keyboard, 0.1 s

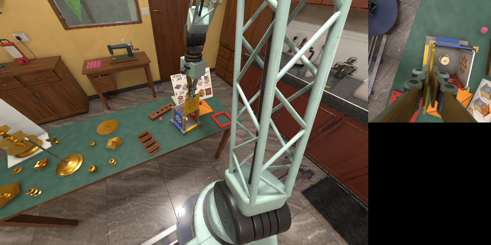R 45 489 653, 0 100 0, -61 0 79, 3. Camera 1585, 0 75 66, 100 0 0

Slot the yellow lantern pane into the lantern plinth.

> f2 x3
